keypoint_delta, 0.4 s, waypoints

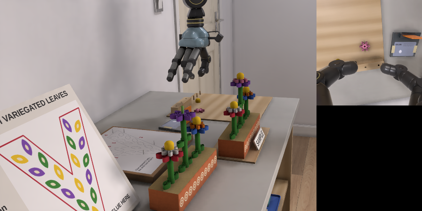R 117 300 1314, -2 100 -6, -59 -6 -81, 43, tips 0 -34 158, 30 124 157, 0 32 160, -30 125 157. Camera 442, -2 29 96, 100 7 0

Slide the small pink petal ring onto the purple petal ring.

R505615504516500489475501522t500501500i500500500m500499500r500500501
